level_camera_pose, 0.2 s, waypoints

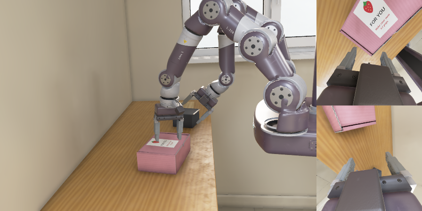R 123 408 1401, -68 70 22, -67 -71 22, 94. L 13 414 1131, -7 99 8, 98 5 20, 73. Base. Camera 554, -1 25 97, 100 6 0
R531602600432570522433429522094 L503604533493599508598505520073 B500500500

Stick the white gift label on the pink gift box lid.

L501600518493600504595505530085
